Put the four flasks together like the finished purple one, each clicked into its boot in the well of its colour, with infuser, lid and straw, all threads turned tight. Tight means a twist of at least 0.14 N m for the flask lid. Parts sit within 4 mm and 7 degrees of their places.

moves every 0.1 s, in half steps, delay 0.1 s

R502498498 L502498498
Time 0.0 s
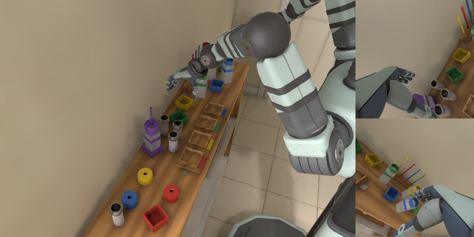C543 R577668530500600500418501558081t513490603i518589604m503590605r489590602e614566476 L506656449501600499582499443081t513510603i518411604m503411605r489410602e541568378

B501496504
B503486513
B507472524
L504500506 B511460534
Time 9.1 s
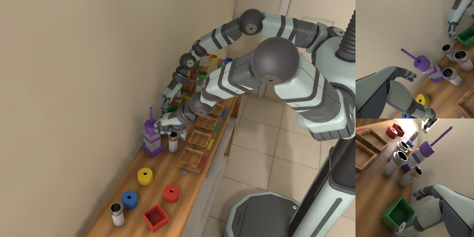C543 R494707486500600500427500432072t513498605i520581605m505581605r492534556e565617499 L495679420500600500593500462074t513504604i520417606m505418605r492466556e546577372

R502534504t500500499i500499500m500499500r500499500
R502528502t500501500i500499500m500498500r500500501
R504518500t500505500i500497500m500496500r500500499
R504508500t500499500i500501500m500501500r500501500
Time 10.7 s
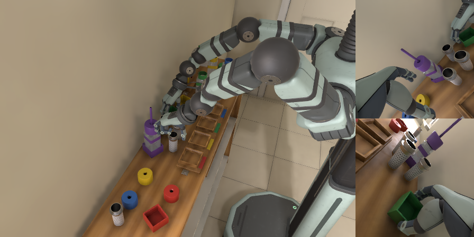C543 R494714487500600500427500432057t513505604i520573605m505574605r492534556e565623500 L495679420500600500593500462074t513504604i520417606m505418605r492466556e546577372

Rt500510500i500499500m500495500r500500498
Rt501515499i500496500m500493499
Ri500494500m500493499r500500497
R504496500t500514499i500493500m500492499
R504486500r500500498
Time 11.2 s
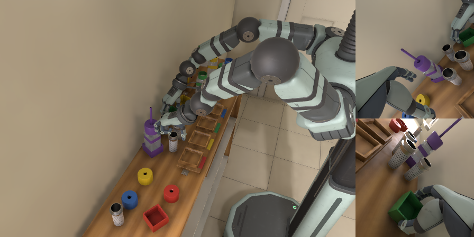C543 R494714487500600500427500432054t513508604i520574605m505573605r492534553e565623500 L495679420500600500593500462074t513504604i520417606m505418605r492466556e546577372

R506476500i499493500r500500498
R518470496500498500500r500500498
R536468490500494500500
R560466482500488500500t501514499r500500498
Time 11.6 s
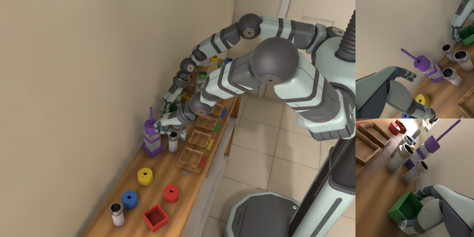C543 R496709486499600500427500431054t513507604i520574605m505573605r492534551e566615498 L495679420500600500593500462074t513504604i520417606m505418605r492466556e546577372

R584464474500482500500e516428488
R596468468500474500500e522432504
R600474466500468498500r500501498e522444500
R598490464500462498500e516462500
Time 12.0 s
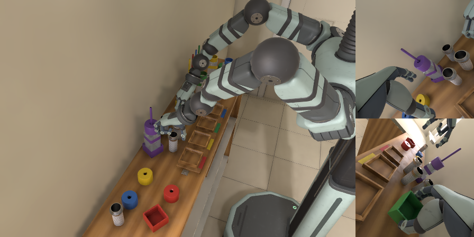C543 R514702480499600500439499421054t513507604i520574605m505573605r492534549e570600496 L495679420500600500593500462074t513504604i520417606m505418605r492466556e546577372

R590504464500458498500e508482502
R570510472500466498500e502494500
R546512484500480498500r500501499
R524508492
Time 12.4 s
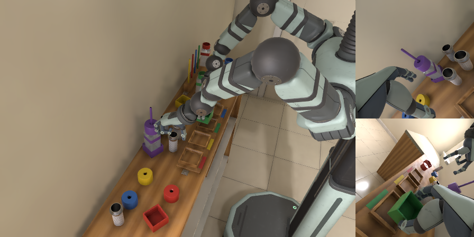C543 R530703473500600500461500408054t513507604i520574605m505573605r492535547e571597495 L495679420500600500593500462074t513504604i520417606m505418605r492466556e546577372

R510502498
hold
hold
R502506504500500502500
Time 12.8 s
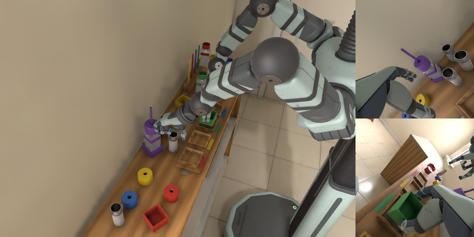C543 R532704472501600500463500407054t513507604i520574605m505573605r492536547e571597495 L495679420500600500593500462074t513504604i520417606m505418605r492466556e546577372

R502514504500498504500
R502520502
R502524500
R502524500
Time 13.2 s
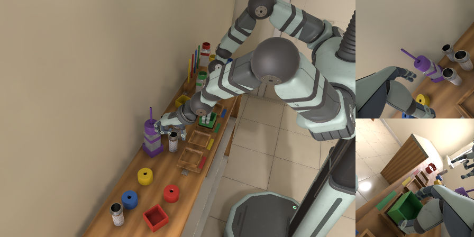C543 R532708473499600500464500407054t513507604i520574605m505573605r492536547e570600496 L495679420500600500593500462074t513504604i520417606m505418605r492466556e546577372

R502520500
R502510502
hold
hold
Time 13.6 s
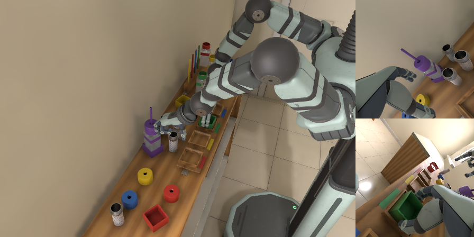C543 R532711473499600500464500407054t513507604i520574605m505573605r492536547e569603496 L495679420500600500593500462074t513504604i520417606m505418605r492466556e546577372

hold
Rt500507500i500497500m500496500
R502496500t499500500i500499500m500499500
Rt500499500i500501500m500501500
R504494500i500501500 L504500504
R504480500t501500500i500502500m500501500 L512502518
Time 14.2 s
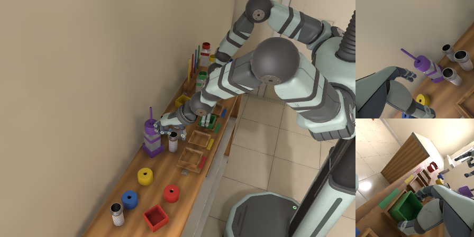C543 R532710473499600500463500407057t513505604i520575605m505575605r492536547e569602496 L495679420500600500593500462074t513504604i520417606m505418605r492466556e546577372

R504464504500502500500t500499500m500502500 L520506540498502500500
R504452518500510500500t500495500i500505500m500505500 L528516572498506502500
R508444536500520500500t500491500i500508500m500508500r500499504 L534526600500510502500
R512438564500536500500r500499505 L533532614500512500500
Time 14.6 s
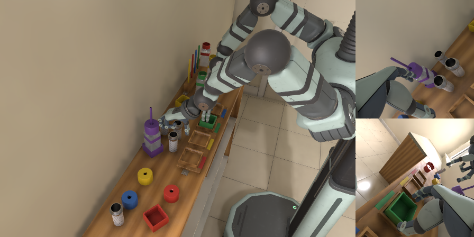C543 R533701476499600500457500410067t513501604i520580605m505580605r492536547e573594497 L500683434500600499591500459074t513504604i520417606m505418605r492466556e543578385

R514434586500552500500t500495500i500503500m500503500r500500505 L527536618500514500500
R516442600500562500500r500499505 L523538618500514500500
R517454608500566500500i500499500 L519536618502514500500
R517460612500566500500r500499503 L515536620502512502500
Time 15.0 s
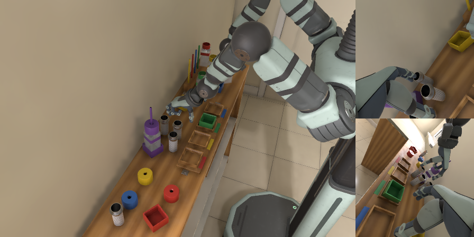C543 R535689497499600501422500437075t513496604i520583605m505583605r492534554e584581505 L505691460500600499586499449074t513504604i520417606m505418605r492466556e541586407

R515464612500562500500 L511534618500512502500
R513462606500558500500 L511534618500512500500
R510460596500550500500 L511532618500510500500
R508470570500536500500 L513528616502508502500e506580566
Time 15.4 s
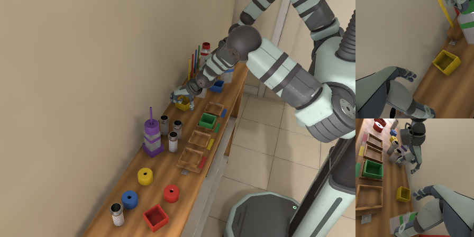C543 R538681521500600500403500476075t513496604i520582605m505583605r492534555e594574510 L507699486500600499582499443074t513504604i520417606m505418605r492466556e543599426

R504482544500522500500 L513526612502508502500e500592550
R502490520500512498500 L508524586e504584542
L506520558e508566530
L502508526
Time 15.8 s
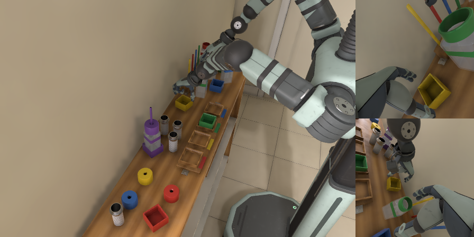C543 R539679527500600500401500487075t513496604i520582605m505583605r492534555e596573511 L509704506500600499580499440074t513504604i520417606m505418605r492466556e544615435

L502502506
hold
L502498496
hold
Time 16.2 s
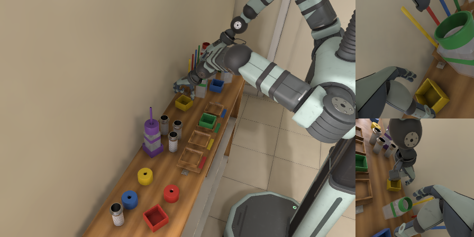C543 R539679527500600500401500487075t513496604i520582605m505583605r492534555e596573511 L510705507500600500580500440074t513504604i520417606m505418605r492466556e545616436

hold
R500500496 L500498496
R500500494 L500496492
R500498494
hold
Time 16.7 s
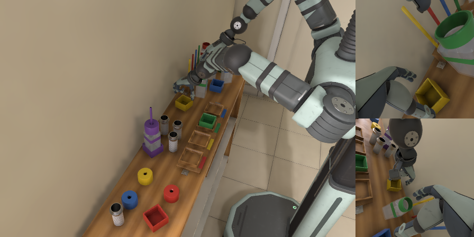C543 R538679527500600500401500487075t513496604i520582605m505583605r492534555e595573511 L509705506500600500580500440074t513504604i520417606m505418605r492466556e544616435

hold
hold
L502512496t500497500i500502500m500502500e494520498
L502526494t500496501i500501500e490534498
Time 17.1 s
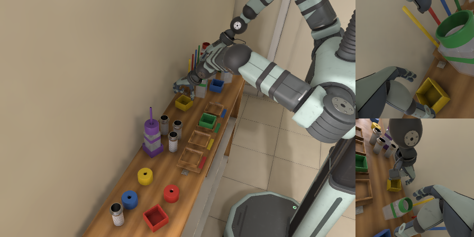C543 R538679526500600500401500486075t513496604i520582605m505583605r492534555e595573510 L509706506500600500580500440073t513504604i520418606m505418605r492466556e544617435

L500534494t500492501i500503500m500504500r500500498e494536500
L502534496t500499500i500501500m500501500r500501500
L502526498t500498500m500501500r500501500
L502518498t500503499m500499500r500500501
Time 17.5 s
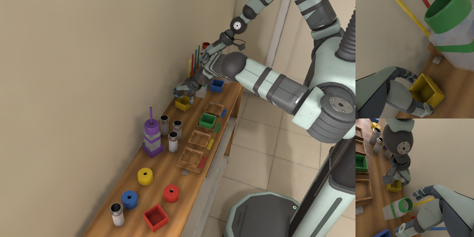C543 R538679526500600500401500486075t513496604i520582605m505583605r492534555e595573511 L509713506500600500580500440066t513499605i520420606m505421605r492467555e543623435

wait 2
L502498496
hold
R502498500 Lt500497500m500502500
R512500512500510502500 Lt500494500i500504500m500505500
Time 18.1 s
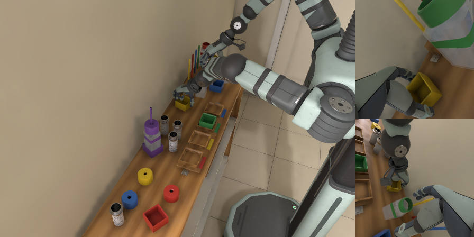C543 R538679526500600500401500486075t513496604i520582605m505583605r492534555e595573511 L509714506500600500580500440069t513501604i520420606m505420605r492466556e543624436

R522506528500524502500 Lt500494500
R538526546500538500500 Lt500494500m500505500
R546548556502548500500 Lt500494500i500504500m500505500
R542578546502548500500 Lt500495500m500505500
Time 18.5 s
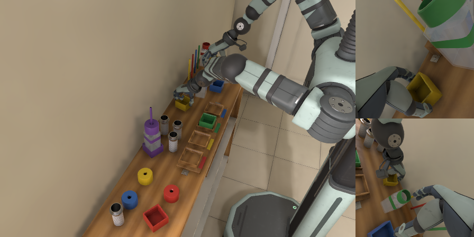C543 R544683534500600500400500508075t513496604i520582605m505583605r492534555e596575514 L509714506500600500580500440057t513495604i519424606m505425605r492466556e543624436

R530596530500540500500 Lt499500500i500504500m500499500
R516592512500528500500 Lt500499500i500499500m500501500
R506572502502518500500 Lt500493500i500501500m500503500r500500499
R502538496 Lt501488500i500503500m500506499r500500498
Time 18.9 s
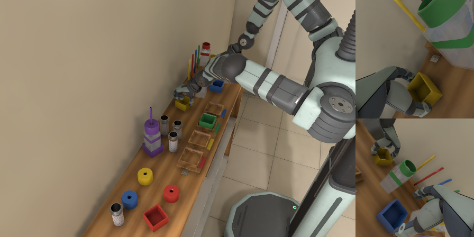C543 R550702540500600500406500534075t513496604i520582605m505583605r492534555e586588520 L509714506500600500580500440056t513495604i520425606m505426605r492466556e543624436

L502498496t501485499i500506500m500507499r500500497
hold
Li500506500m500508499r500500498
Lr500500498
